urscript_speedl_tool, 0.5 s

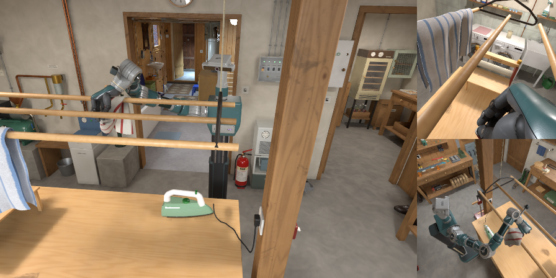R -418 339 898, -3 91 -41, -100 0 7, 0, tips 14 41 123, 21 51 125, 3 52 123, -13 52 122, -29 54 110. Camera 939, 1 42 91, 100 -2 0

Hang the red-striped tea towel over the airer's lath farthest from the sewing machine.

speedl(in_tool([0.000, 0.000, 0.000, 0.00, 0.00, 0.00]), a=5)
rq_move(154)
set_thumb([-0.003, -0.056, 0.012])
set_index([0.001, 0.047, 0.004])
set_middle([-0.001, 0.033, 0.004])
set_ring([0.002, 0.024, -0.002])
set_little([0.004, 0.028, -0.003])
